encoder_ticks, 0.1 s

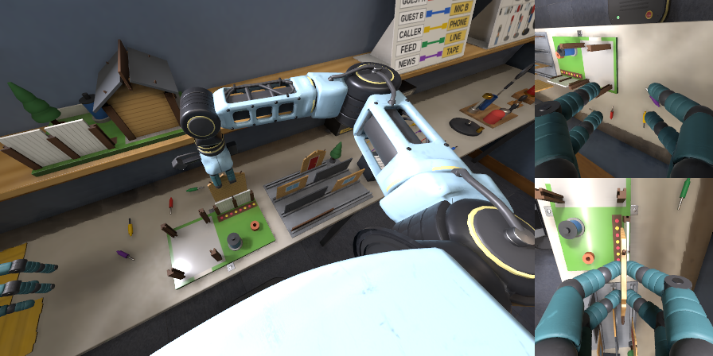R joints 94 28 -92 105 89 -88 78, 438 -48 1000, 8 -1 -100, 100 -1 8, 0, tips 19 -7 130, 19 7 130, -19 6 131, -19 -8 130. L joints 103 103 -104 114 116 -84 -80, 345 365 1002, 0 -50 -87, 0 87 -50, 49, tips 19 33 131, 19 -33 131, -19 -33 131, -19 33 131. Torso joints 722. Base. Head -26 54. Camera 118 -30 1412, 52 -26 -81, -44 -90 0
3117,2363,996,3248,3057,1047,2939,0,19,-7,130,19,7,130,-19,6,131,-19,-8,130,3215,3214,868,3348,3371,1093,1141,49,19,33,131,19,-33,131,-19,-33,131,-19,33,131,722,0,0,2048,1751,2666

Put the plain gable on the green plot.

3108,2209,1008,3130,3054,1044,2974,0,19,14,118,19,-23,108,-19,-27,107,-19,24,108,3215,3215,869,3348,3372,1093,1140,50,18,33,131,19,-33,131,-19,-33,131,-19,33,131,722,0,0,2048,1751,2666
